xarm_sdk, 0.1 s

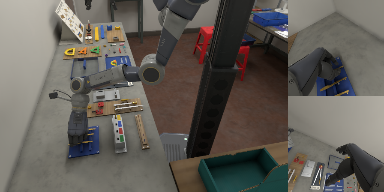R 427 -43 469, 0 0 -100, 100 0 0, 96, tips 15 -12 123, 21 106 124, 4 106 125, -13 107 122, -28 104 102. L 517 338 36, 25 7 -97, 26 -97 0, 4, tips 15 -33 124, 16 -61 126, 6 -43 74, -10 -40 66, -22 -39 59. Base. Camera 187 850 700, 5 -78 -62, -100 -7 0
right.set_servo_cartesian([426.9, -42.9, 468.6, -179.9, 0.1, 90.0])
right.set_gripper_position(850)
right.move_thumb(14.9, -12.0, 123.1)
right.move_index(21.1, 105.6, 124.2)
right.move_middle(3.9, 106.3, 125.3)
right.move_ring(-12.6, 106.7, 121.6)
right.move_little(-28.2, 104.3, 102.2)
left.set_servo_cartesian([516.6, 338.0, 35.9, -180.0, -14.9, 15.1])
left.set_gripper_position(34)
left.move_thumb(15.1, -33.2, 124.1)
left.move_index(15.7, -60.7, 125.5)
left.move_middle(6.4, -43.5, 74.1)
left.move_ring(-9.8, -40.1, 65.8)
left.move_little(-21.6, -38.7, 59.4)
base.move(0.0, 0.0, 0.0)

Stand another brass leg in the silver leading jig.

right.set_servo_cartesian([426.8, -42.8, 468.6, -179.9, 0.1, 90.0])
left.set_servo_cartesian([516.7, 337.7, 25.8, -180.0, -15.0, 15.1])
left.set_gripper_position(36)
left.move_thumb(15.2, -33.0, 124.2)
left.move_index(15.0, -60.6, 125.6)
left.move_middle(6.3, -43.4, 74.2)
left.move_ring(-9.8, -40.0, 65.8)
left.move_little(-21.3, -38.9, 58.8)
base.move(0.1, 0.0, 0.0)
